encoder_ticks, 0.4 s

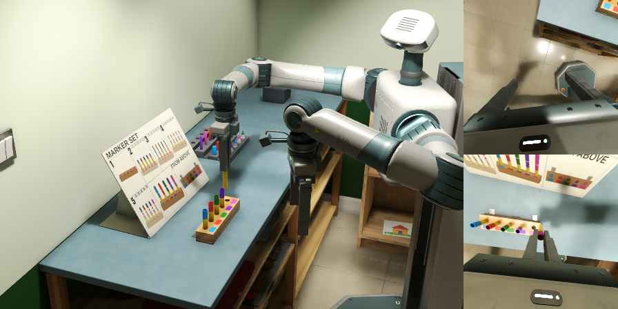R joints 91 25 -84 97 -88 97 -84, 609 -80 952, 0 0 -100, -40 -92 0, 15. L joints 143 74 -123 117 110 -101 41, 445 454 1081, 0 0 -100, 0 -100 0, 128. Torso joints 647. Base. Camera 655 1699 1836, -3 -90 -43, -100 4 0
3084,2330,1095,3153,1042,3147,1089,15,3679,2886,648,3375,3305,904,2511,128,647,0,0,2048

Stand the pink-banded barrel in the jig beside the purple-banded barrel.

3063,2293,1085,3148,1019,3126,1119,0,3679,2886,648,3375,3306,904,2512,128,647,0,0,2048
